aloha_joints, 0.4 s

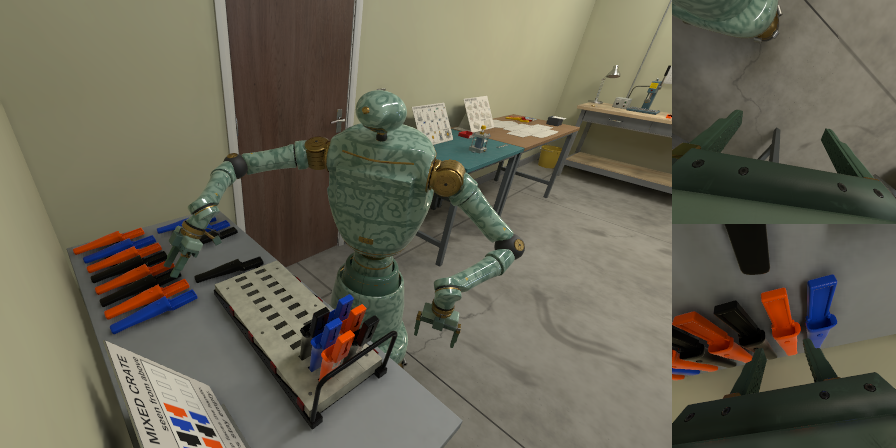R joints 83 62 -79 86 -150 73 -141, 646 -473 850, 53 -27 -81, 45 89 0, 52. L joints 9 55 -32 115 70 -94 68, 339 326 627, 0 0 -100, 0 100 0, 110. Torso joints 230. Base. Camera 1238 289 1515, -81 -31 -49, -39 92 6
[0.154, 0.955, -0.552, 2.011, 1.226, -1.645, 1.184, 1.00, 1.454, 1.087, -1.371, 1.504, -2.619, 1.278, -2.454, 0.47, 0.230, 0.000, 0.000, 0.000]

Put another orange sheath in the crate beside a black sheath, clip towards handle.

[0.153, 0.955, -0.552, 2.012, 1.225, -1.644, 1.184, 1.00, 1.342, 1.036, -1.376, 1.425, -2.654, 1.145, -2.346, 0.47, 0.229, 0.000, 0.000, 0.000]
